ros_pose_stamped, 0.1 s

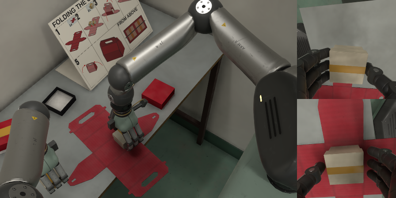R 535 -129 36, 1 0 -100, -97 23 -1, 72, tips 0 -46 145, 23 44 147, 0 44 147, -23 44 147. L 604 143 118, -1 -1 -100, 98 -22 -1, 52, tips 0 37 145, 23 -33 147, 0 -33 147, -23 -33 147. Base. Camera 101 373 1089, 34 -51 -79, -83 -55 0
right_pose: {position: {x: 0.5346, y: -0.1292, z: 0.0358}, orientation: {x: -0.621, y: 0.784, z: -0.001, w: 0.004}}
right_gripper: {position: 0.0723}
right_thumb: {thumb_x: 0.0000, thumb_y: -0.0465, thumb_z: 0.1449}
right_index: {index_x: 0.0230, index_y: 0.0436, index_z: 0.1467}
right_middle: {middle_x: 0.0000, middle_y: 0.0436, middle_z: 0.1467}
right_ring: {ring_x: -0.0230, ring_y: 0.0436, ring_z: 0.1467}
left_pose: {position: {x: 0.6035, y: 0.1428, z: 0.1177}, orientation: {x: -0.781, y: -0.624, z: 0.005, w: 0.001}}
left_gripper: {position: 0.0525}
left_thumb: {thumb_x: 0.0000, thumb_y: 0.0368, thumb_z: 0.1449}
left_index: {index_x: 0.0230, index_y: -0.0334, index_z: 0.1466}
left_middle: {middle_x: 0.0000, middle_y: -0.0333, middle_z: 0.1466}
left_ring: {ring_x: -0.0230, ring_y: -0.0333, ring_z: 0.1466}
base: {forward: 0.0000, left: 0.0000, turn_left: 0.000}

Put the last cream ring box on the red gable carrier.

right_pose: {position: {x: 0.5350, y: -0.1298, z: 0.0429}, orientation: {x: -0.621, y: 0.784, z: -0.001, w: 0.005}}
right_gripper: {position: 0.0719}
right_thumb: {thumb_x: 0.0000, thumb_y: -0.0455, thumb_z: 0.1449}
right_index: {index_x: 0.0230, index_y: 0.0441, index_z: 0.1467}
right_middle: {middle_x: 0.0000, middle_y: 0.0441, middle_z: 0.1467}
right_ring: {ring_x: -0.0230, ring_y: 0.0441, ring_z: 0.1467}
left_pose: {position: {x: 0.6034, y: 0.1428, z: 0.1178}, orientation: {x: -0.781, y: -0.624, z: 0.005, w: 0.000}}
left_gripper: {position: 0.0376}
left_thumb: {thumb_x: 0.0000, thumb_y: 0.0236, thumb_z: 0.1428}
left_index: {index_x: 0.0230, index_y: -0.0258, index_z: 0.1455}
left_middle: {middle_x: 0.0000, middle_y: -0.0257, middle_z: 0.1455}
left_ring: {ring_x: -0.0230, ring_y: -0.0257, ring_z: 0.1455}
